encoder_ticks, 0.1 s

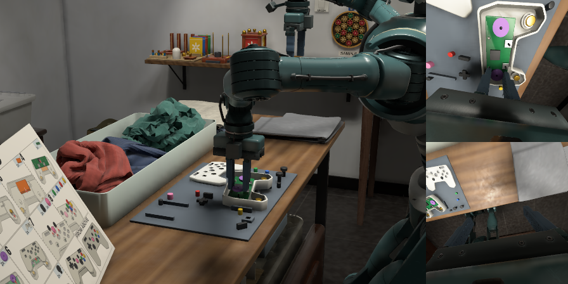R joints 122 60 -96 113 -66 103 -125, 378 -261 1130, 0 0 -100, 0 -100 0, 110. L joints 99 46 -116 116 87 -70 -20, 395 186 885, 0 0 -100, -100 -1 0, 25. Torso joints 396. Base. Camera -34 1413 1381, 36 -89 -29, -93 -37 -1
3439,2732,951,3336,1292,3224,625,110,3173,2575,728,3371,3034,1252,1816,25,396,0,0,2048

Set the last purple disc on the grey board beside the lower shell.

3440,2731,951,3337,1292,3224,627,110,3170,2619,725,3409,2994,1287,1828,21,396,0,0,2048
